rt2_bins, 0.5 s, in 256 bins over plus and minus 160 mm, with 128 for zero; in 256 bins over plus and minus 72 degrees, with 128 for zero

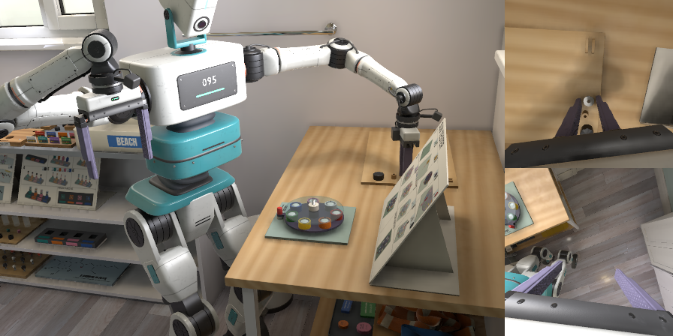R 262 -359 304, 0 0 -100, 0 -100 0, 128. L 466 484 26, 0 0 -100, 69 -73 0, 35. Base. Camera 1287 -889 748, -68 61 -40, 69 72 -7

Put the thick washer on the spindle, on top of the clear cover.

0 128 128 128 128 128 128 0 128 128 126 128 128 128 222 128 128 128
